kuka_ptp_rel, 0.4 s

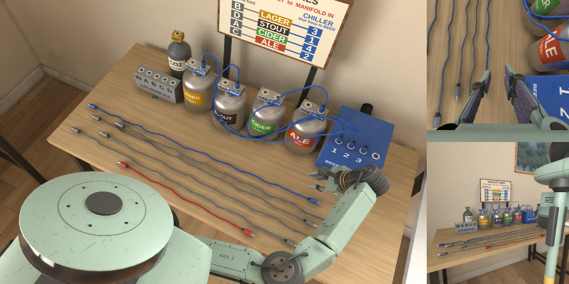R joints 89 108 -93 74 -41 88 -111, 654 -352 913, 19 47 -86, 97 4 24, 28. Torso joints 573. Base. Camera 65 -249 1950, 47 23 -85, 46 -89 1

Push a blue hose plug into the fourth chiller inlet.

PTP_REL {A1 -2.76, A2 0.94, A3 -1.42, A4 6.52, A5 -21.92, A6 -0.90, A7 11.41}
SET_torso({t1 0.9})
